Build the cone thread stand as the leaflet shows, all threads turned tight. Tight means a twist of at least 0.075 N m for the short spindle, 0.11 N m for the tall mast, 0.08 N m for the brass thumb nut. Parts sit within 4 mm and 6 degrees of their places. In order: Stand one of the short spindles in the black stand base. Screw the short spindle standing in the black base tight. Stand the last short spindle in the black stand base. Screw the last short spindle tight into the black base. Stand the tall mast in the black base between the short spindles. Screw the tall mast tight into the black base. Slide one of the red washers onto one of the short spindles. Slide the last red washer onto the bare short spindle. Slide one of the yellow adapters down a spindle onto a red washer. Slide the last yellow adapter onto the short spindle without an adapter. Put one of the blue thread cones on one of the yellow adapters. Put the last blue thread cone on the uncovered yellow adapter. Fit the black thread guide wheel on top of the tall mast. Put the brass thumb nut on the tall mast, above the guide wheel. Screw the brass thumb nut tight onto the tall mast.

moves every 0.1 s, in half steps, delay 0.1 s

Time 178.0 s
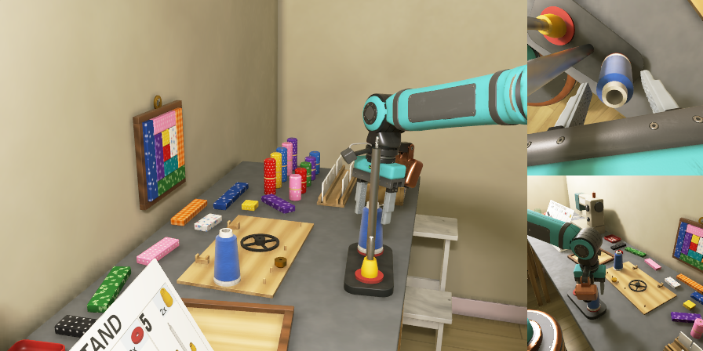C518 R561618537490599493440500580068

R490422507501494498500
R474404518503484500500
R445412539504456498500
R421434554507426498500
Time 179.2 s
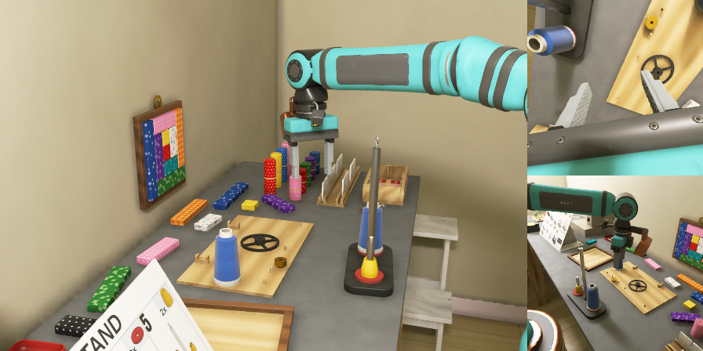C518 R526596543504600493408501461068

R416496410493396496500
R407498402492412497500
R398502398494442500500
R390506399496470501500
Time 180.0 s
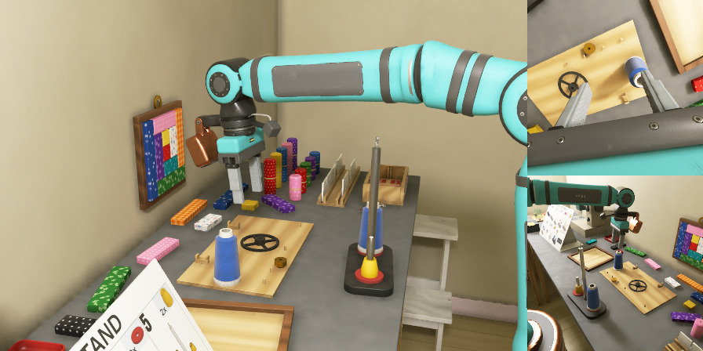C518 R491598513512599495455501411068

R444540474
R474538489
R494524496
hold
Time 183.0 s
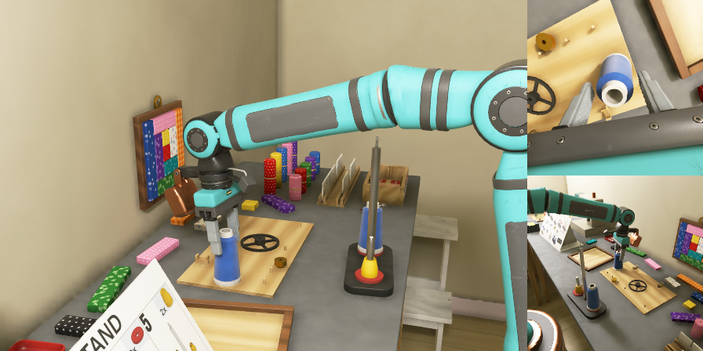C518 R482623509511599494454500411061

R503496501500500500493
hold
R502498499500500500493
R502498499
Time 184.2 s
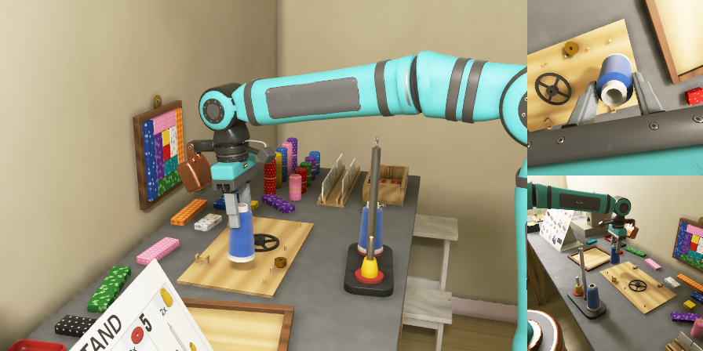C518 R492607508510599496465500406046

R637436494501428502500
R638442495502424500500
R640444494502424498500
R642446495502424498500
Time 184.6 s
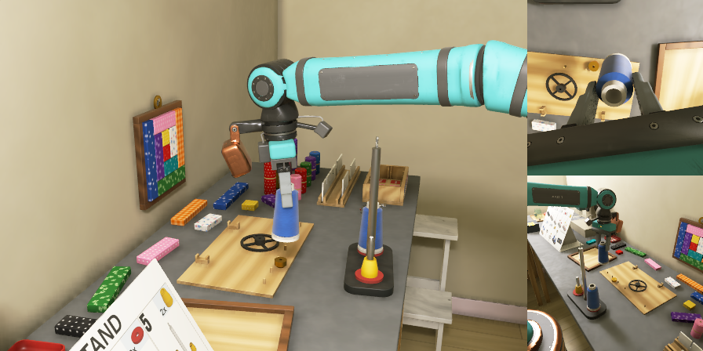C518 R516596508510600501508500400046

R642450493501424496500
R642454495501432496500
R638464493501444496500
R618482493501464498500
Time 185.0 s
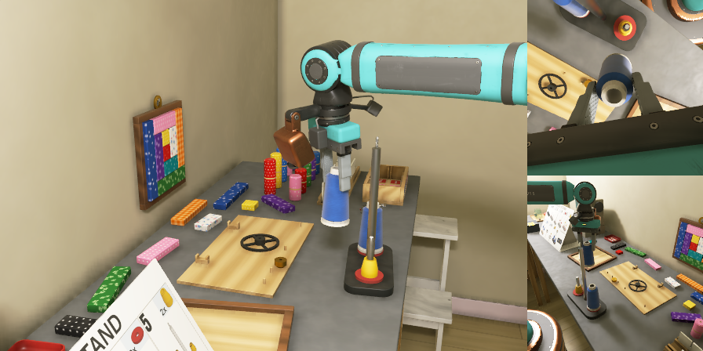C518 R540588507510599506549500413046

R595504495501480498500
R557522498
R527530500
R508522499
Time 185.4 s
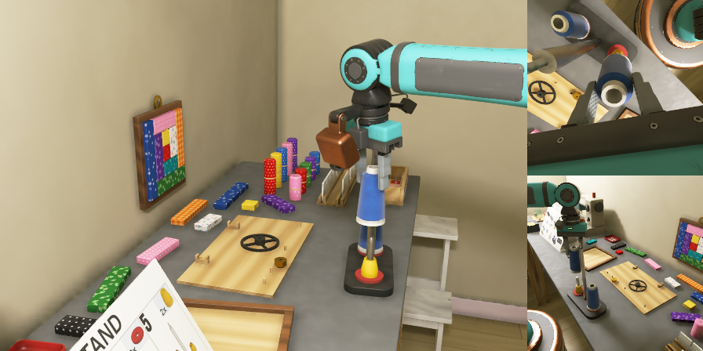C518 R555589506509599507560500420046

hold
R501500498500500500500
hold
R501498498
hold
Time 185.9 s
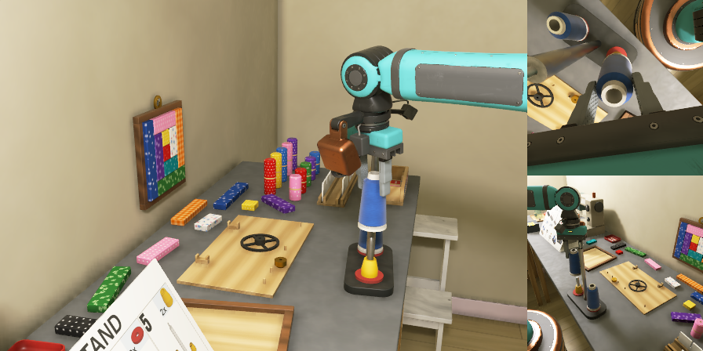C518 R555592506510599507560500420046

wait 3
R502512501500498500500
R502526501
R502548501
R503564500
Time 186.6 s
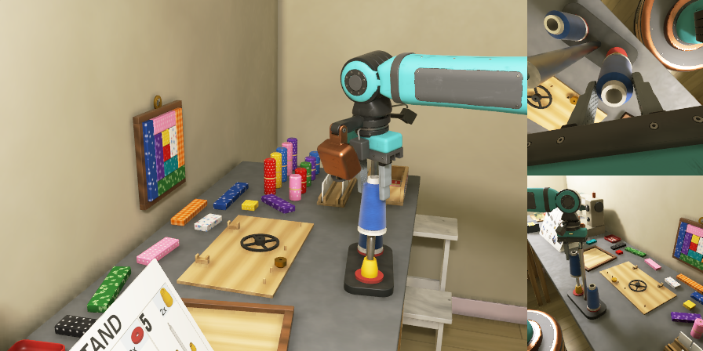C518 R555595506510599507561500420046

R503584500
R503592500
R501584498
R501566498
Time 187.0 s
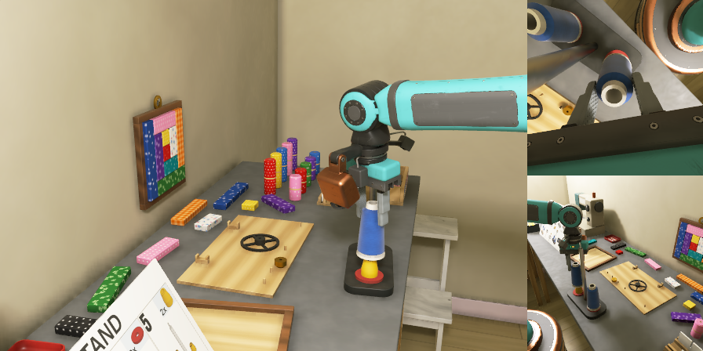C518 R555609507510599507561500420046

R501542498
R501526498
R501516498
R501512498
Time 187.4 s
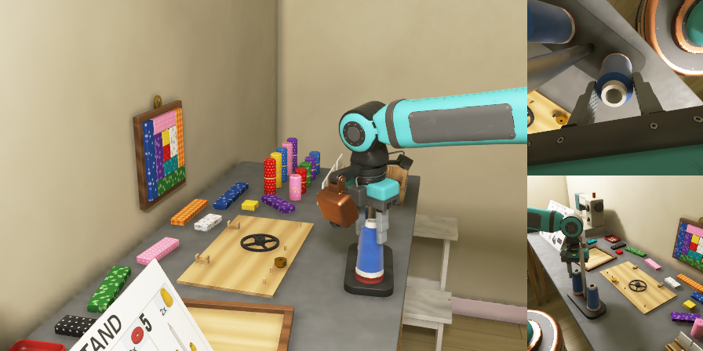C518 R555617506510599507561500420046

hold
hold
hold
hold
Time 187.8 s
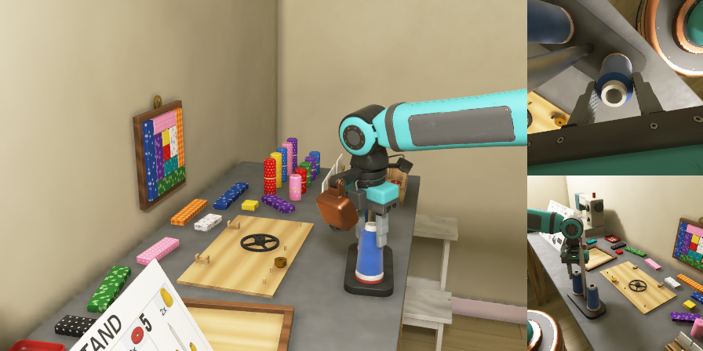C518 R555619506510599507561500420046

hold
R501500498
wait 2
R501500498500500500514
hold
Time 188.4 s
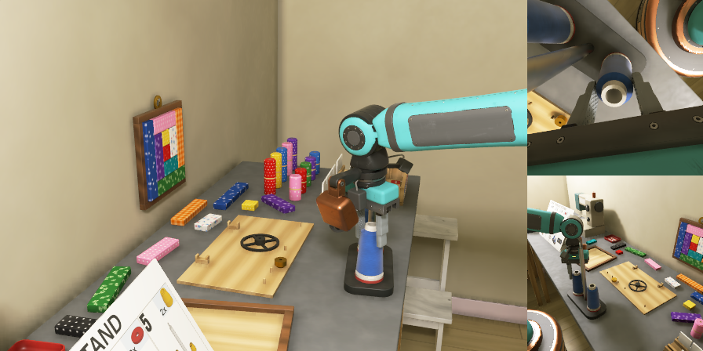C518 R555619506510599508561500420046

hold
hold
R501494498
R501474498
R500448500
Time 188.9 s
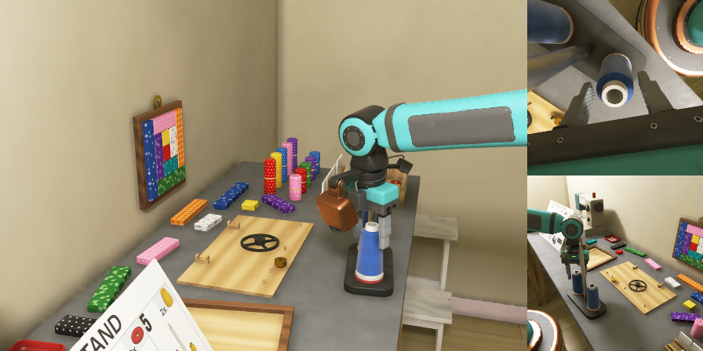C518 R555619506510599507561500420060

R499410502
R492380507500498500500
R473366522499496502500
R450370542497492500500
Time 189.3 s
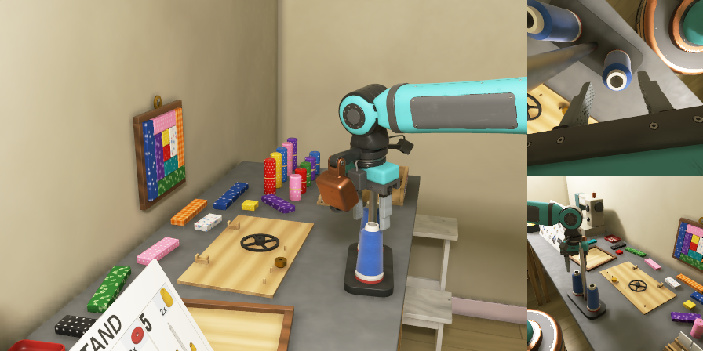C518 R555606507510599508561500421060

R421394565496488502500
R401420582495484503500
R385450594495482503500
R381472600495482503500
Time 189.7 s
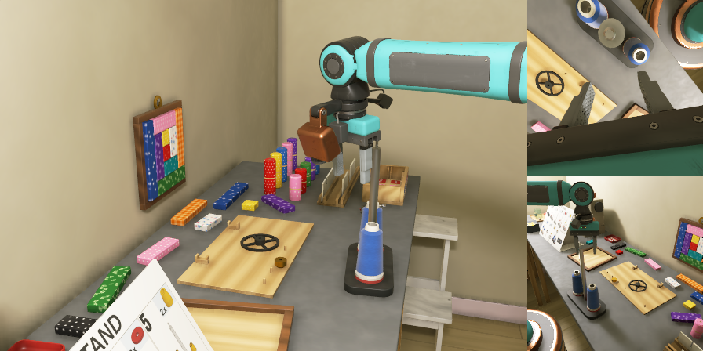C518 R543586516508600506566499425060

R378494603496480504500
R378510602496480504500
R382536597497480506500
R389562589497480506500
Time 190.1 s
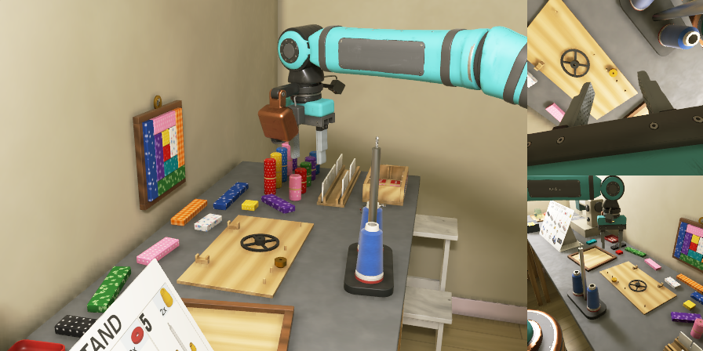C518 R522584534505600503574498433060

R406592578497482505500
R422614563497482505500
R442634546496484505500
R461640531498486504500
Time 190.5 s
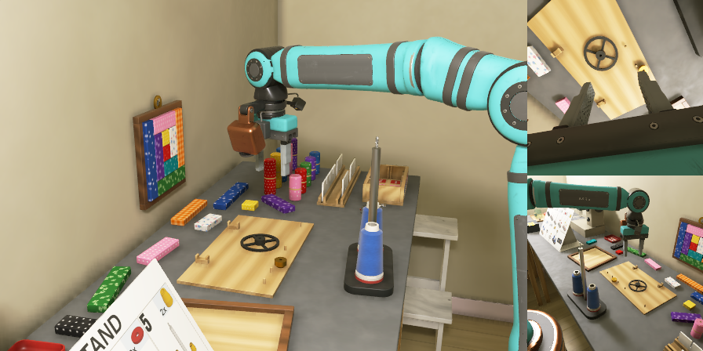C518 R505598548503600501581499442060

R478632517
R488614508499494503500
R497586502
R500560500
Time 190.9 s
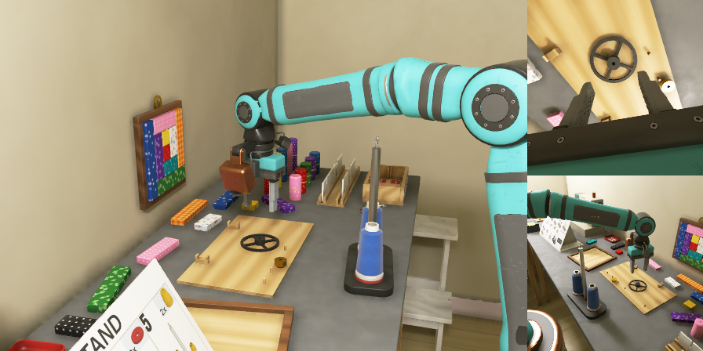C518 R499621553501600500585499447060

R502532499
R501512497
hold
hold
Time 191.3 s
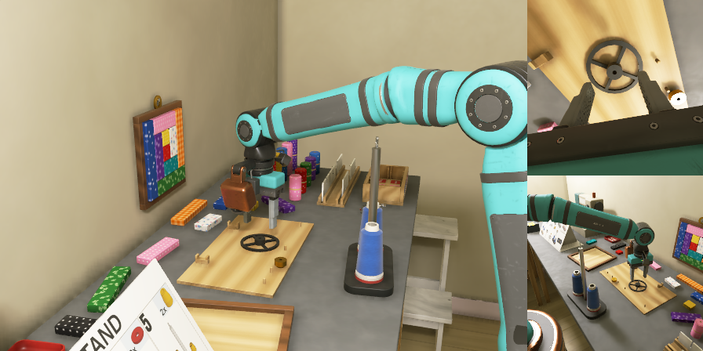C518 R499629553500600500585500448060

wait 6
R501496497
hold
hold
R502522499500500500482
R502544499
R502558499
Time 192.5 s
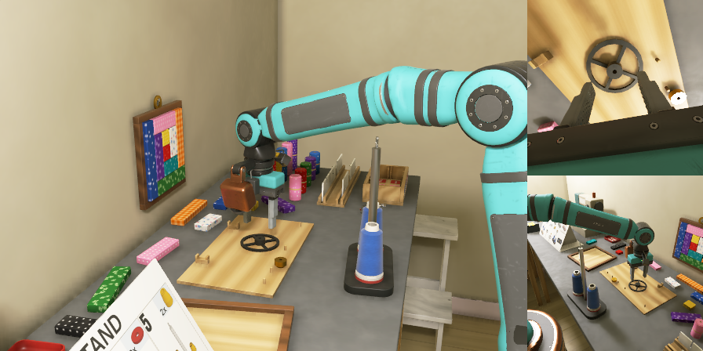C518 R499630553500600500585500448048

R502550499
R502530499
R502514499
hold
